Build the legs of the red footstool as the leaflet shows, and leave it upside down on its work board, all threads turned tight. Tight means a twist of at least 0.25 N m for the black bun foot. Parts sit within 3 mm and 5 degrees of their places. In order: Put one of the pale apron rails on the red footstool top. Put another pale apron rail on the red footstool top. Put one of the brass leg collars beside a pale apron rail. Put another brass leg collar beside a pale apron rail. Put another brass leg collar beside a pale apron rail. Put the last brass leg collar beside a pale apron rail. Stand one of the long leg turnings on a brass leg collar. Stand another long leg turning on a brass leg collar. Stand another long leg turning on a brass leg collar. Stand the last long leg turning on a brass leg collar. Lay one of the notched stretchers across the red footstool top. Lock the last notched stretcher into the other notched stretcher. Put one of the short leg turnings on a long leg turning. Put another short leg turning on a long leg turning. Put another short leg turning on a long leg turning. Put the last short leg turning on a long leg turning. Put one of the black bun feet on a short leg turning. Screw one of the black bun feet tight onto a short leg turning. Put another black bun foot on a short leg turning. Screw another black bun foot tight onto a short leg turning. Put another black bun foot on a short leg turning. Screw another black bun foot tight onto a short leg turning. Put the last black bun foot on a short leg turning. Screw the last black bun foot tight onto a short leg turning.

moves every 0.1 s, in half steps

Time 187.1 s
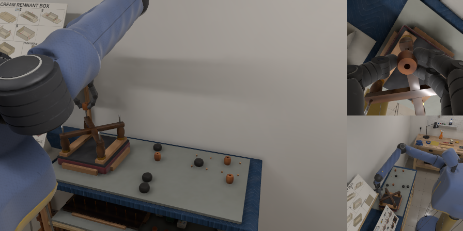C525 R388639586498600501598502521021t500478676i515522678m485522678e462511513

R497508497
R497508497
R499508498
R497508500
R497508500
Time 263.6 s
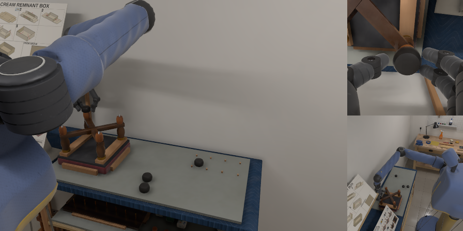C525 R390643586500600500403500523051t500463676i515537678m485535678e467525515

R496496498500402500500
R497496500500402500500
R497498500500400500500e476464497
R497498500500398500500
R497496500502398499500
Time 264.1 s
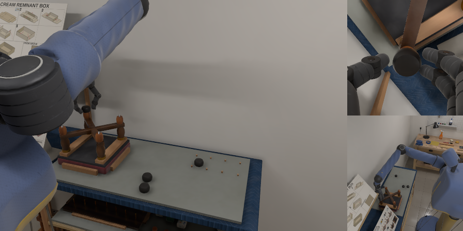C525 R390643586500600500426500433051t500463676i515537678m485535678e461514514

R496498498500398500500e475466495
R497498497500398500500
R499496498500400500500e468462493
R497496500500400500500
R497496500500398500500
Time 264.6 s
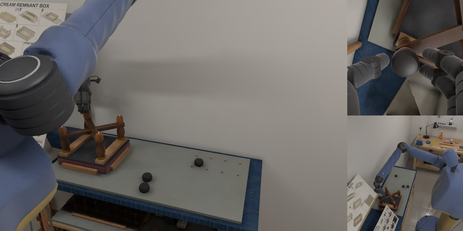C525 R389643586500600500514500401051t500463676i515537678m485535678e453503512

R496498498500398500500e462466493
R496498495500398500500
R497496497500398500500
R497496497500398500500e457470493
R499496498501400502500
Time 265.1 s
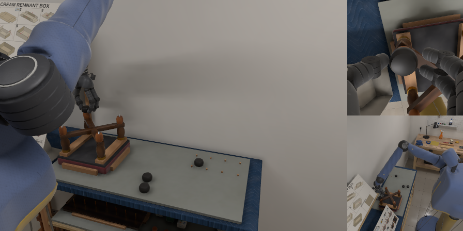C525 R389643586500600500591500458051t500463676i515537678m485535678e442492509

R497498497500412500500t500509500i500491500m500492500
R499498498500432500500t500511500i500489500m500489500e495506504
R499498498500458500500t500501500i500501500m500501500e521522509
R503498497500484500500t500501499i500502500m500502500e521524509
R502498496500496500500t500508497i500498499m500498499
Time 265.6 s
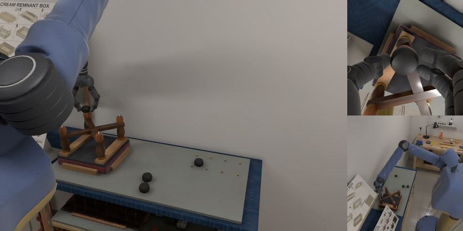C525 R389643586500600501599500511044t500465677i515532678m485532678e441490509

R500498497t500515495i500491497m500491497
Rm500492498
Rt500517495i500491498m500492498
R502496499500502500500t500516496
R502496499500526500500t500519495i500489498m500489498e537540515
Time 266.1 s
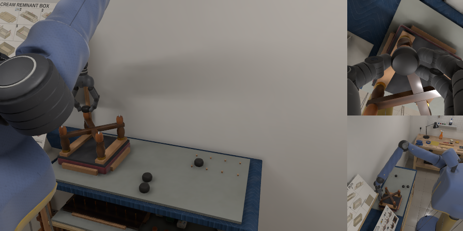C525 R388643586500600500599500511037t500468676i515528677m485527676e441491509

R502496499500564500500t500520494i500488497m500488497e573576524
R503498500500588500500t500521494i500487497m500487497
R502498499500594500500t500521493
R500496500500596500500
R500496500500596500500
